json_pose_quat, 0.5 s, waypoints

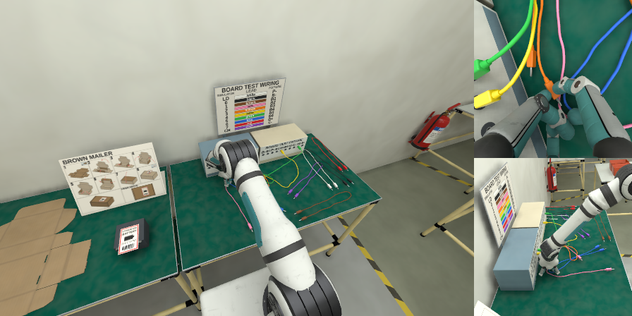R 747 -71 870, 17 -47 -86, -13 86 -50, 39, tips 0 28 99, 11 -2 143, 16 22 109, -16 22 108, -10 -3 142. Base. Camera 23 160 1731, 69 -24 -68, -32 -95 0
{"arm": {"position": [0.747, -0.071, 0.870], "rotation": [0.066, -0.084, 0.962, -0.253], "gripper": 0.039, "thumb": [0.000, 0.028, 0.099], "index": [0.011, -0.002, 0.143], "middle": [0.016, 0.022, 0.109], "ring": [-0.016, 0.022, 0.108], "little": [-0.010, -0.003, 0.142]}, "base": [0.000, 0.000, 0.000]}

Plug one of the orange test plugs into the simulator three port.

{"arm": {"position": [0.710, -0.009, 0.879], "rotation": [0.052, -0.034, 0.964, -0.257], "thumb": [0.000, 0.029, 0.100], "index": [-0.002, 0.000, 0.136], "little": [0.001, 0.000, 0.135]}}
